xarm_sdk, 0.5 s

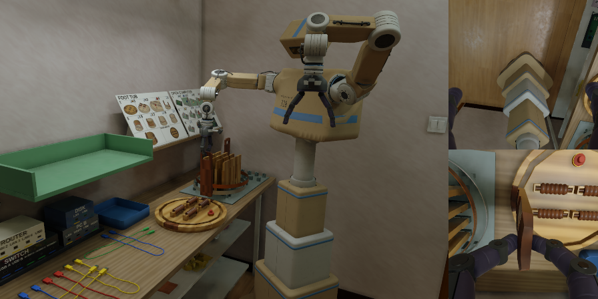R 402 -296 294, 2 1 -100, 78 62 2, 7, tips 0 -12 145, 0 12 146. L 336 402 561, 0 0 -100, 77 -64 0, 126, tips 0 75 146, 0 -74 147. Base. Camera 1037 1230 716, -42 -88 -24, -90 43 2
right.set_servo_cartesian([402.4, -295.5, 293.5, 178.6, 0.2, 128.6])
right.set_gripper_position(46)
right.move_thumb(0.0, -11.6, 144.8)
right.move_index(0.0, 11.7, 145.7)
left.set_servo_cartesian([335.5, 402.5, 560.5, 179.9, 0.0, 50.0])
left.set_gripper_position(850)
left.move_thumb(0.0, 74.6, 146.0)
left.move_index(0.0, -74.0, 146.6)
base.move(0.0, 0.0, 0.0)

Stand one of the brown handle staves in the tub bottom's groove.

right.set_servo_cartesian([401.8, -295.5, 280.3, 178.3, 0.2, 128.2])
right.set_gripper_position(0)
right.move_thumb(0.0, 18.1, 127.0)
right.move_index(0.0, -31.0, 114.3)
left.set_servo_cartesian([335.3, 401.3, 560.8, 179.9, 0.0, 50.0])
base.move(-0.1, -0.2, 0.0)
